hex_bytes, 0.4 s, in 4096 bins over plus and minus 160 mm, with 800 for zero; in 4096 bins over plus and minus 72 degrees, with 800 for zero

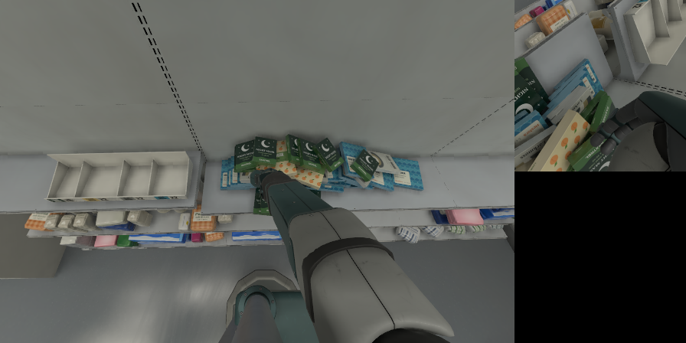R 53 598 302, 51 68 53, -86 41 30, 37, tips 15 20 124, 21 71 125, 4 73 125. Base. Head 90 62. Camera 890, 0 88 47, 100 0 0

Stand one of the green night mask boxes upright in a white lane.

7A998599A7D86524C39F88017C880880084980780081F807800800800800800
